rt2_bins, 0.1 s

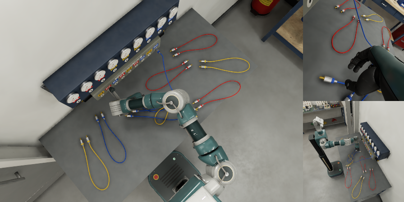R 597 -156 93, 9 -7 -99, -23 -97 4, 24, tips 15 27 124, 24 66 126, 6 66 125, -10 40 66, -22 39 60. Base. Camera 320 -23 1322, 16 -15 -97, -69 -73 0

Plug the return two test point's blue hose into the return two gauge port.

0 131 128 121 127 128 135 192 128 128 128 128 128 128 128 128 128 128 128 128 128 128 128 128 128 128
